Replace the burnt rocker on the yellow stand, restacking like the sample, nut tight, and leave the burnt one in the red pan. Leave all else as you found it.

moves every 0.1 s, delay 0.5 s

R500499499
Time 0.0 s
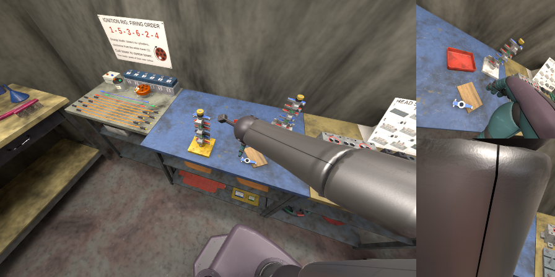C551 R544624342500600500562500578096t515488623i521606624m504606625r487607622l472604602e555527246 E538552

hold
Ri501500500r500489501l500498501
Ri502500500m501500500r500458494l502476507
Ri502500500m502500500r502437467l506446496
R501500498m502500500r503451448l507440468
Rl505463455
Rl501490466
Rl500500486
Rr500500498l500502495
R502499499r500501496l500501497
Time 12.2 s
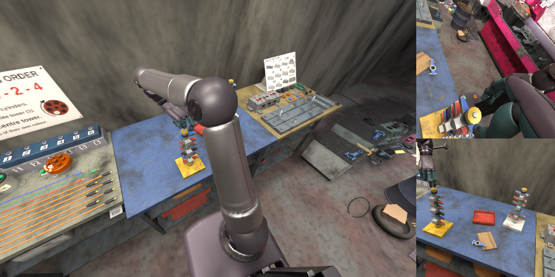C548 R475610369500600500593500463046t515516624i524577625m506578625r490540566l479539560e505540312 E481548

R501517500
R501519500t500505500i500496500m500496500
R501516500
R501512500t500505500i500496500m500496500
Rt500504500i500496500m500496500
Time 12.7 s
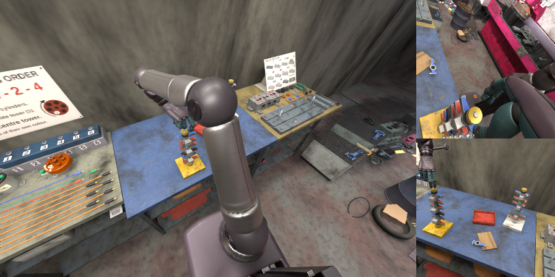C548 R475612369500600500593500463046t515516624i524577625m506578625r490540566l479539560e505541312 E481548

R502503499i500496500m500496500
Rt500503500i500496500m500496500
Rt500503500i500496500m500496500
Rt500499500i500496500m500496500
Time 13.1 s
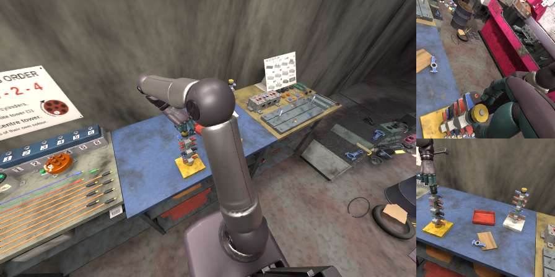C548 R475618370500600500593500464039t515520624i524574625m506574625r490540566l479539560e504542314 E481548

Ri500496500m500496500
Ri500501500m500496500
Rt500507499i500498499m500498499r500500499
R501499499500498500500t501515497i499494498m500495498r500500497l500500498
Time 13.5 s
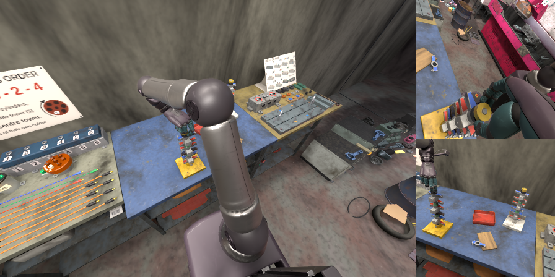C548 R475619370500600500593500464031t515523624i524569625m506569625r490540566l479539560e504542314 E481548

R501499499500494500500t501519496i499491498m500492497l501500497
R501499499500490500500t501521494i499490497m500490496r500500497
R501499499501488500500t501522494i499489497m500489496r500500497l501500497
R502499499501487500500t501525492i498488496m500488495r500500497
R502499499500487500500t500528490i498486495m499487494r500500497l500500498
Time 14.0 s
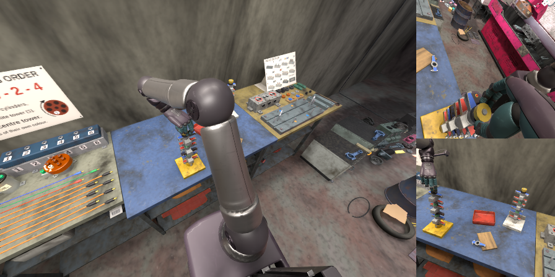C548 R475619370500600500593500464027t515524624i524566625m506566625r490540565l479539559e504542314 E481548

R502499500500486500500t499531489i498485495m499486494r500500497l500500498
R502499500500486500500l500500498
R502499499500486500500r500501497l500501498
R502499499500487500500t499530488
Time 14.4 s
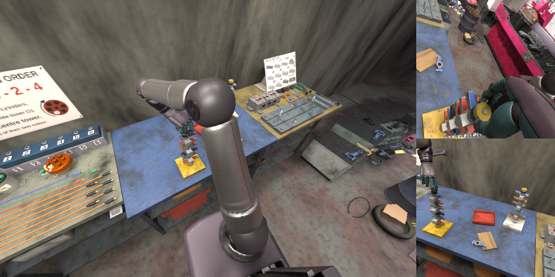C548 R475619370500600500596500473025t518525624i524566625m506565625r490540562l479539556e504541313 E481548

R501499499500487500500
R502499499500487500500t498530488r499501499l500501499
R502499499500489500500
hold
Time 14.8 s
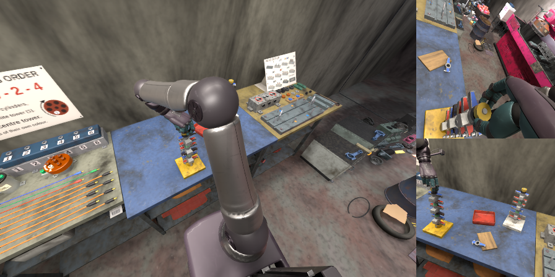C548 R475619370500600500599500489024t518526624i524565625m505565625r491540558l479540553e505539310 E481548

Rr500502499l500501499
hold
hold
R502499499500487501500t499529489
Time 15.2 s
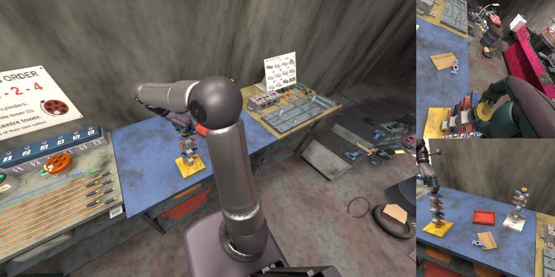C548 R475619370500600500600500502024t517526624i524565625m505565625r490541557l479541552e506538308 E481548

R502499499500475501500e514491487
R502499499500464501500t499528490i498487496m500487494
R502499498500459500500
R502499498500450500500
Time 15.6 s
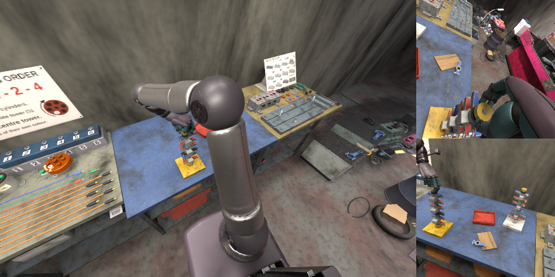C548 R475619370501600500600500506024t516526624i524565625m505565625r490543556l478542551e507537307 E481548

R502499498500441500500t501527491m500487495
R502499498501433500500
R502499498501431500500
R502499498501435500500
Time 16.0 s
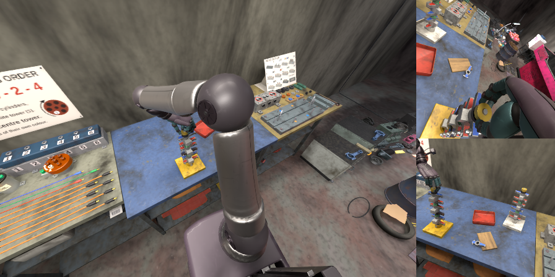C548 R475619370500600500595500532025t514526624i524564625m506565625r490543556l478542551e510535304 E481548

R502499498500441500500
R502499498500447500500
R502499498501453500500t502526491
R503499498501459501500
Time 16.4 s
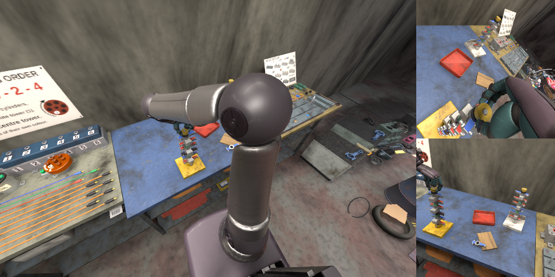C548 R475619370500600499548501587025t514526624i524564625m506566625r490543556l478542551e521528288 E481548

R503499499501462501500
R503499499500464501500
R503500499500464500500e509500510
R503500500500464501500t503525491
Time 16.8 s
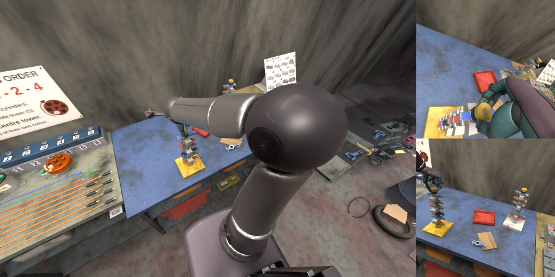C548 R475619370501600499488501599025t514526624i524565625m506566625r490543556l478542551e527527278 E481548

R503499500500463501500
R502499500500458501500
R502499499500447501500
R502499500500438501500
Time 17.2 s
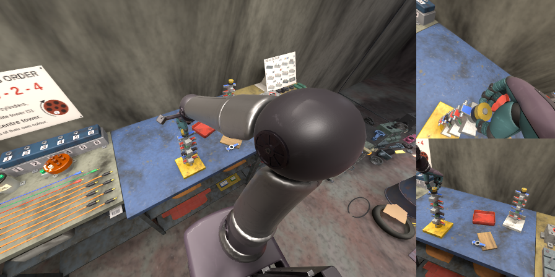C548 R475619370501600500449501586025t514526624i524565625m506567625r490543556l478542551e529527278 E481548

R502499500499431501500
R502499500499429501500
R502499500499429501500
R502499500499429501500t504526491
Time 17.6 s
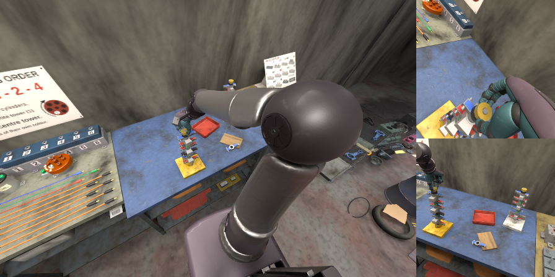C548 R475619370501600500417501555025t514526624i524565625m506566625r490543556l478542551e533528286 E481548

R502499500499429501500
R501499499499428500500
R501499499500429500500t503523493i497488496m500487495
R501499499500430499500t502521494i497489497m500489496
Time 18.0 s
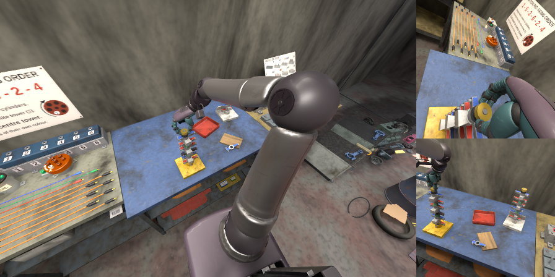C548 R475619370501600500400501492025t514526624i524565625m506566625r490543556l478542551e540533301 E481548

R501499499500434499500t502519495i498490497m500490496
R501499500500444499500t501511497i499494498m500494498
R501499500499461499500t500502500i501499500m500499500
R501499499499477500500t500499500i500502500m500502500
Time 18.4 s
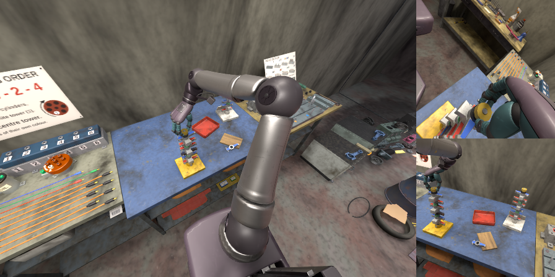C548 R475619369500600500436500423025t515526624i524565625m506566625r490543556l478542551e542545322 E481548

Rt500497500i500504500m500504500
Rt500494500i500508500m500508500r500499502l500499501
Rt500494500i500507500r500498504l500498504
R501500499t500497500r500497505l501497504
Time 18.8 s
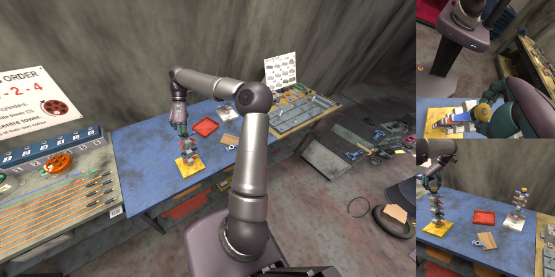C548 R475619369500600500502500400026t516525624i524566625m506566625r490543556l478542551e533555334 E481548

Rr500499506l501499505
R501500499501503500500
R501499499501520500500r500500504l500500503
R501499499501541500500
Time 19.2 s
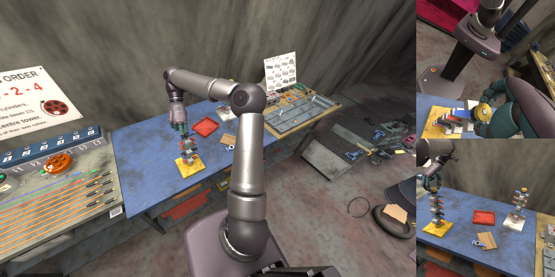C548 R475619369500600499515500401037t516520624i524572625m506573625r490542557l478541551e530557336 E481548

R502499499500558500500r500500502l500500502
R502499499500567500500r500500501
R501499499499570501500
R501499499500571501500
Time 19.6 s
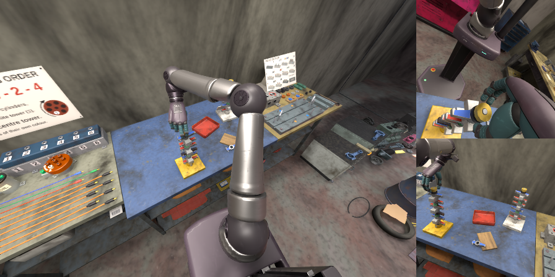C548 R475619369500600500514500401042t516518624i524575625m506575625r490541563l479540557e530557336 E481548

R501499500500571501500
R501499500500572501500
R501500500500572501500
R501500499500572501500
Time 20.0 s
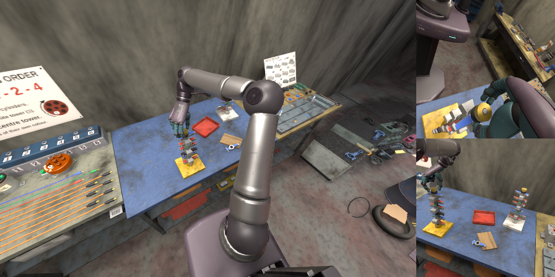C548 R475619369501600500447501415042t516518624i524575625m506575625r490540566l478539559e540548327 E481548

R502500499501571500500
R502500499501570500500
R501499499501562500500
R501499499501553501500
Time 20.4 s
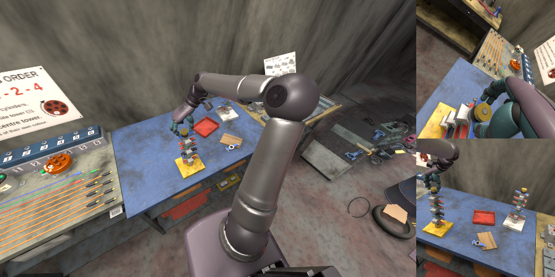C548 R475619370501600500402500478042t516518624i524575625m506575625r490540566l478539559e543536308 E481548

R501499499501545501500
R501499500501540500500e483497475
R500498499501538500500
R500498499501537500500
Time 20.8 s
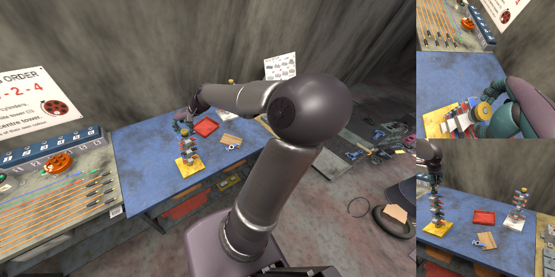C548 R475619370501600499415501553042t516518624i524575625m506575625r490540566l478539559e534528287 E481548

R500498499501537500500
R501499500501539500500
R501499501501542500500
R501498502501546500500
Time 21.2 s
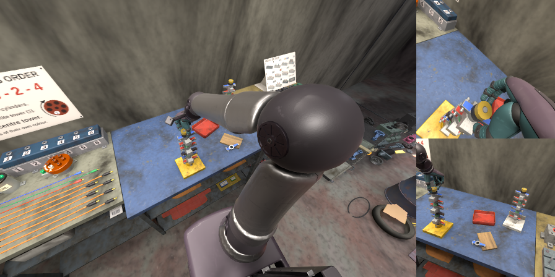C548 R475619370501600499448501585042t516518624i524575625m506575625r490540566l478539559e528527278 E481548

R501498502501552500500e481503521
R501498501501559500500
R501499500501566500500
R501500500501570500500
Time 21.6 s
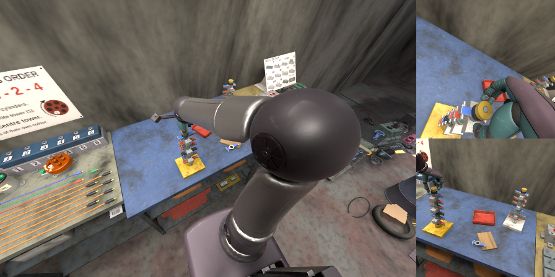C548 R475619369500600499488501599042t516518624i524575625m506575625r490540566l478539559e526527278 E481548

R501500500500571499500
R501500499500571499500
R501500498499571500500
R501500498499571500500
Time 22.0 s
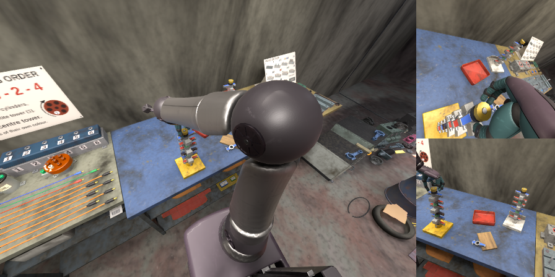C548 R475619370500600499547501588042t516518624i524575625m506575625r490540566l478539559e519528286 E481548

R501500498499569500500
R501500499499566500500
R501500499499555500500t499505500i500496500m500495500
R502500499499538501500
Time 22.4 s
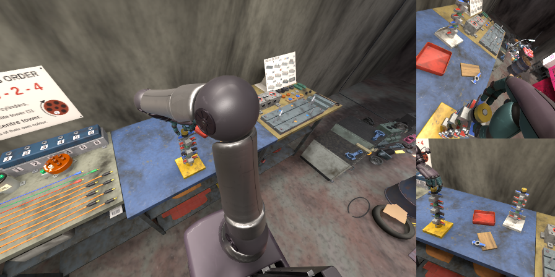C548 R475619370500600501596500529042t516518624i524575625m506575625r490540566l478539559e507534300 E481548

R502500499499522501500i500496500m500495500
Rt500504500i500496500m500495500
Rt500499500i500496500m500495500
Ri500496500m500495500
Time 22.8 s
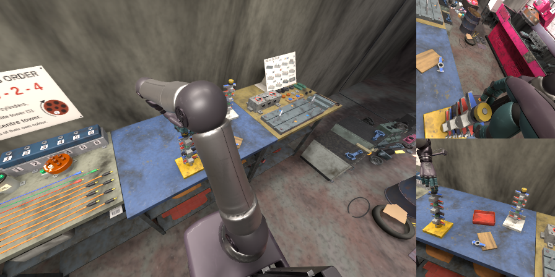C548 R475619370501600501590500457040t515519624i524574625m506574625r490540566l478539559e498542310 E481548

R502500499500488500500i500496500m500499500
R501500499500467500500i500496500e507490487
R501499499500447500500i500498500
R500499499500435501500t501508499i499498499m500495498r500500499
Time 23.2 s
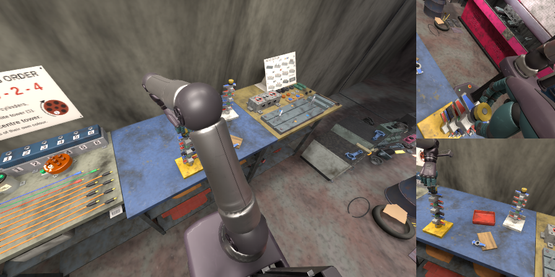C548 R475619370500600500581500441030t515523624i524568625m506567626r490540566l478539559e498544313 E481548

R501499499500431500500t502517497i499494498m500491497r500500497l501500498
R500499499501429500500t502522494i499490497m499489496
R501498499501429500500i499490497r500500497l501500497
R501498499501429500500t501521494i498489497m499489496r500500497
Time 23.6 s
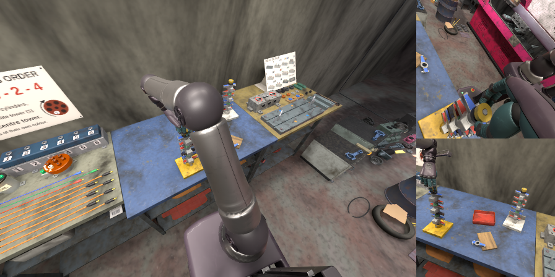C548 R475619370500600500593500464030t515521624i524566625m506566626r490540566l478539559e499541310 E481548

R501498499500429500500m500489496r500500497l500500498
R501499499500429500500r500500497l500500498
R501499499501433500500
R501499498501440500500r500501497l500501498
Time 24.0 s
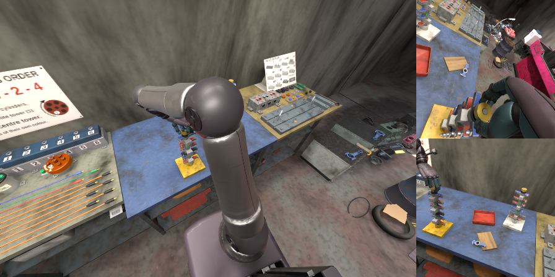C548 R475619370500600500592500539026t515525624i524565625m506565625r490540563l479540557e508533298 E481548

R501499498501446500500
R501499498500452501500t500520495l500501498
R501499498500458501500r499501499l500501498
R502499498500462501500
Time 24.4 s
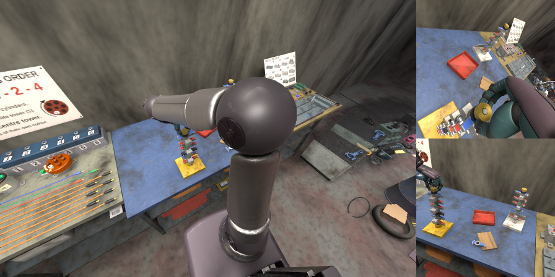C548 R475619370500600499537501593026t515524624i523565625m506564625r490540559l479540554e520528284 E481548

R502499498500464501500
R502499499500465501500r500501499e508500507
R502499499500465501500
R502499499500464501500
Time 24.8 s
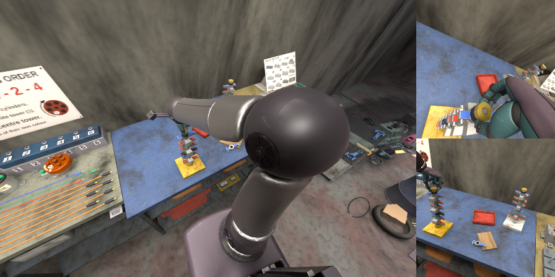C548 R475619370501600499481501598025t515525624i523566625m506565625r490541557l478541552e526527277 E481548

R501499499499462501500
R501499499499454501500
R501499499499444501500
R501499499499435502500t499518494i499487496m500488495
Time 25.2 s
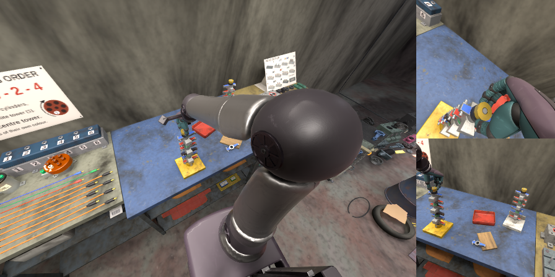C548 R475619370501600500445500584025t515526624i523566625m506565625r490542556l478541551e528527278 E481548

R501499499498431502500
R502499499498429501500
R502499499498429501500t501520495i498490497
R503498499499429501500
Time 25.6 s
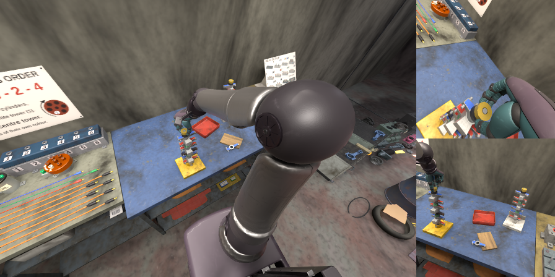C548 R475619370502600501412501548025t515526624i523566625m506565625r490542556l478541551e531528286 E481548

R503498499498429500500
R502499500499429500500
R502499500499430500500
R502499500499433500500t503520494
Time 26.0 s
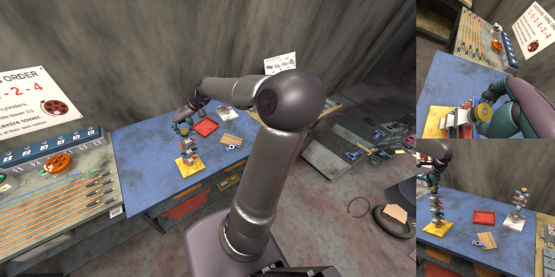C548 R475619370501600501404501473026t513524624i524565625m506565625r490542556l478541551e536535306 E481548

R502499500499437499500t502517496i499491498m500490497
R502499500500451499500t501507499i500496499m500496499
R502499500500467499500t500499500i500501500m500501500
Rt500497500i500503500m500502500
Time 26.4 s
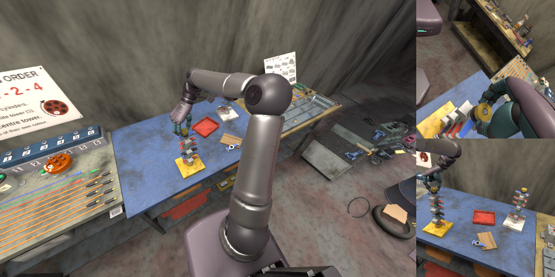C548 R475619369500600501451500413026t513525624i524565625m506565625r490542556l478541551e534546325 E481548

R501499499500493500500t500496500i499504500m500504500
Rt501493500i500508500m500509499r500500503l500500502
Rt501496500m500509499r500499504l500499503
Rt501499500i500504500m500505500r500497504l501498506
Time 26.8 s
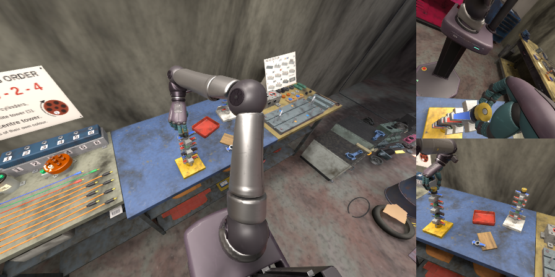C548 R475619370500600500509500400028t513524624i524566625m506566626r490542556l478541551e527552332 E481548

Rt501501500m500501500r500499505
Rm500499500r500499504l500500503
R501500499500502500500r500500504l500500502
R501500499500518500500r500500502l500500502
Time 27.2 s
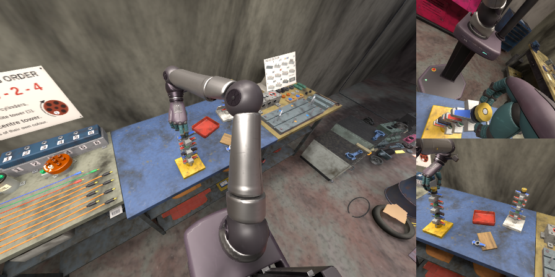C548 R475619370500600500515500401042t514518624i524574625m506575625r490542559l478541553e526553333 E481548

R502500499500539500500r500500502
R502499499500558500500
R502498499500567501500
R501498499500571501500
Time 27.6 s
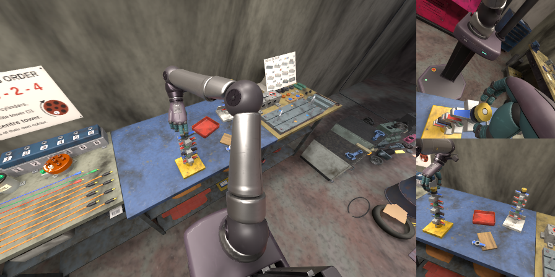C548 R475619369500600500515500401042t515518624i524575625m506576625r490540564l478540558e526552333 E481548

R501499500500572501500
R501499500500572501500
R501499500500572501500
R501499500500572501500
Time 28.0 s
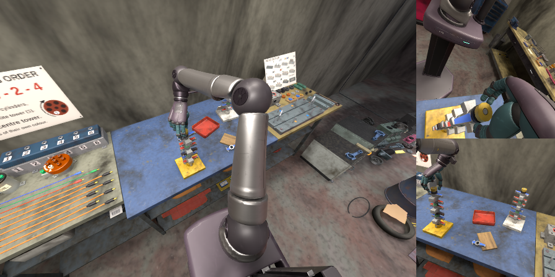C548 R475619369501600500465501406042t515518624i524575625m506575625r490540566l478540559e532548327 E481548

R501499499500572500500
R501500499501571500500
R501500499501570500500
R501499499501562501500
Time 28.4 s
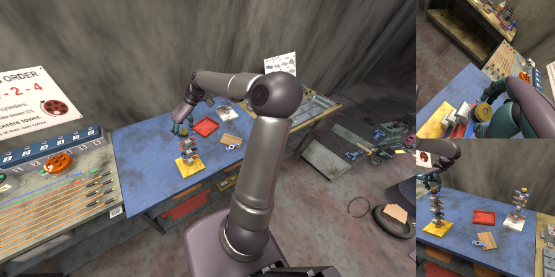C548 R475619369501600500409500459042t515518624i524575625m506575625r490540566l478540559e537537311 E481548

R501498499501552501500
R501498499501544500500
R501499500501539500500e488498477
R500499500501537500500
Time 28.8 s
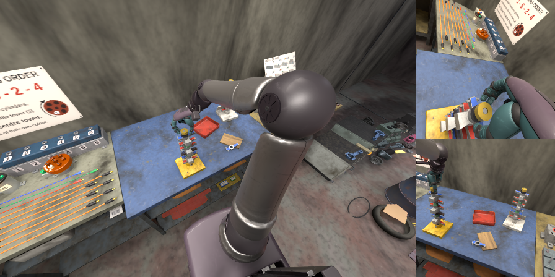C548 R475619370501600499404501527042t515518624i524575625m506575625r490540566l478540559e534530295 E481548

R500499499501537500500
R500498499501537500500
R501498500501537500500
R501498500501540500500
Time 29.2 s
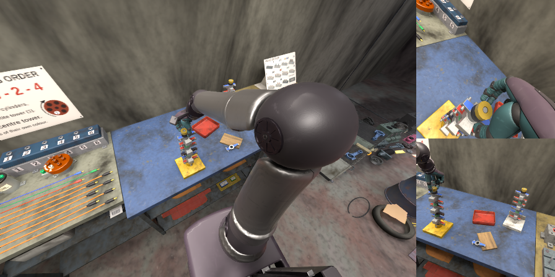C548 R475619370501600499439501579042t515518624i524575625m506575625r490540566l478540559e528527279 E481548

R501498501501545500500e486501510
R501498501501551500500
R501499501501558500500
R501499501501564500500
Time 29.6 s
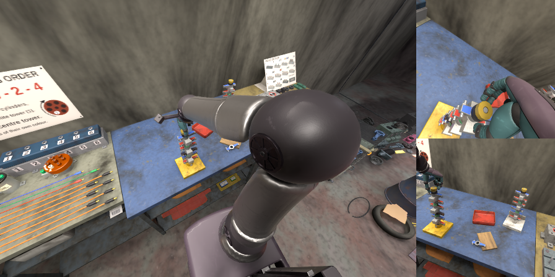C548 R475619369501600499470501595042t515518624i524575625m506575625r490540566l478540559e526527277 E481548

R501499501501569500500
R501500500501571499500
R501500499500572499500
R501500498499572499500
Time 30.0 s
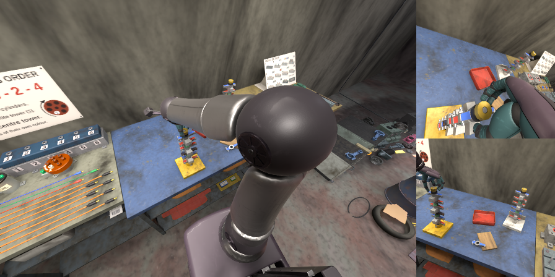C548 R475619370500600499527501596042t515518624i524575625m506575625r490540566l478540559e521527281 E481548

R501500498499572500500
R502500498499571500500
R502501498499568501500
R501500499499562501500t500505500i500495500m500495500
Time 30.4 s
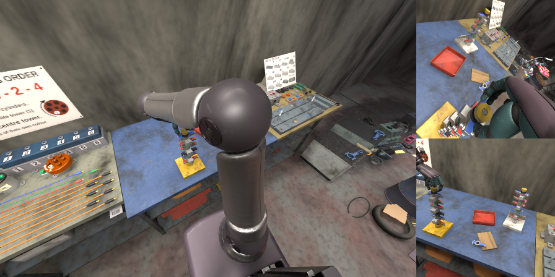C548 R475618370500600500581500559042t515518624i524575625m506575625r490540566l478540559e511530290 E481548

R501500499499546501500
R501500500499528501500t500505500i500495500m500495500
R502500499499513501500t500504500i500495500m500495500
Rt500499500i500495500m500495500
